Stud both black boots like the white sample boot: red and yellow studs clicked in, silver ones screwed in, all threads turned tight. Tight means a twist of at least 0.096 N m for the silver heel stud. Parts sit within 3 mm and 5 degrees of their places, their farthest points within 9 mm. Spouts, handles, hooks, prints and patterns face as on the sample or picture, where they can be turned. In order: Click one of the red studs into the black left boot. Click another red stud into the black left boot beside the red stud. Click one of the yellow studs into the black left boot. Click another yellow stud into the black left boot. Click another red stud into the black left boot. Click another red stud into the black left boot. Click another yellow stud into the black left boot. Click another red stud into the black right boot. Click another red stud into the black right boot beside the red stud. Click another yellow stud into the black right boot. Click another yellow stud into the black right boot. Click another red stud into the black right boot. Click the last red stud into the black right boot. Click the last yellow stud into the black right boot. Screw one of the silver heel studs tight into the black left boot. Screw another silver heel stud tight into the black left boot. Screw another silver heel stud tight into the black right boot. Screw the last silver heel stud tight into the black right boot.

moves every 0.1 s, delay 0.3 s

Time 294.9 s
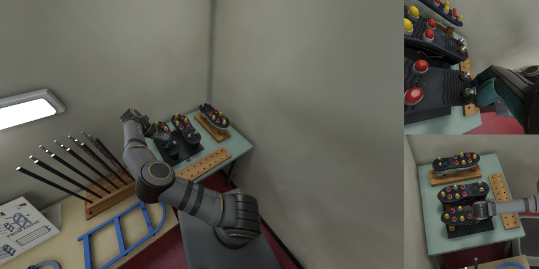C548 R455639353501600500600499492003t505529603i515551605m506538553e469588285

Rt517527487i503476488
R501499500500500501500t507510497i500492497
Rt500499500i501500500
Ri500501500
R501499500499501501500t501499500i500502500
Rt501498500i500502500
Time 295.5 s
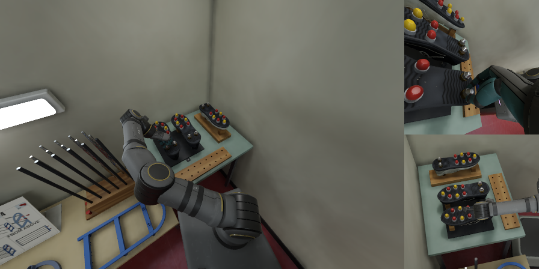C548 R455639353500600500600500494004t505528603i515552605m506538553e469588285

R501496500t503494500i500504500m500500501
R501488500t506493501i499505500m500499505
R501480500500497500500t506494501i498506500
R501482501500479500500t505492501i498509500m500500505
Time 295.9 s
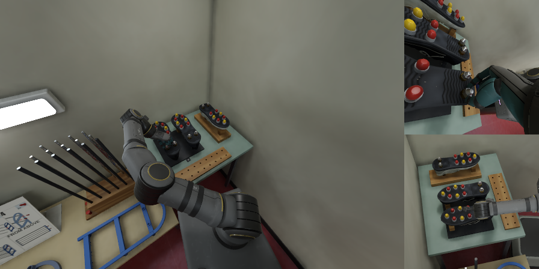C548 R455638353500600500600500493008t504526603i515555605m506538553e470587285

R501489501500459500500t503490500i499511500m500500505
R501496500500444500500t502492500i499507500
R501498500501439500500m500499503
R501499500501437500500e525464453
